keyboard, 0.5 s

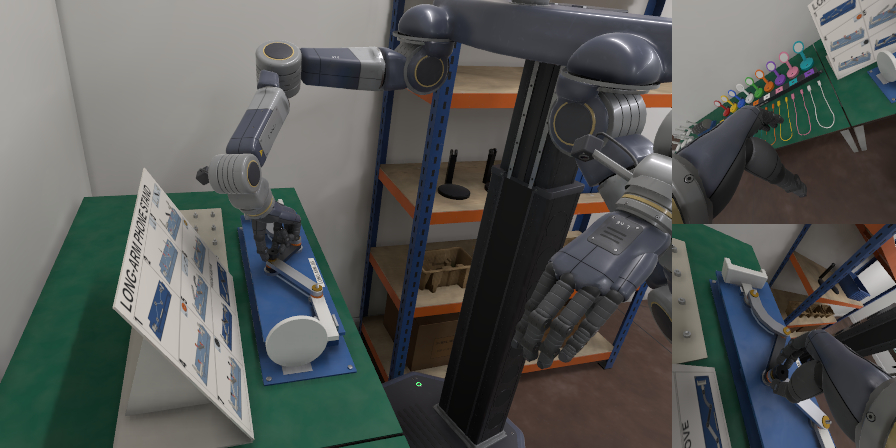R -98 516 845, 0 100 0, 53 0 85, 25, tips 15 27 125, 24 67 125, 6 67 125, -10 40 66, -21 39 60. L 271 334 420, 0 100 0, 87 0 50, 96, tips 15 12 123, 21 -106 124, 4 -106 125, -13 -107 122, -28 -104 102. Base. Camera 613, 3 47 88, 100 -6 0

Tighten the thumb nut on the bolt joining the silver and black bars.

R> x18 thumb 1 8 -2 index -1 -5 -1 middle 0 -4 -1 ring 0 0 -2
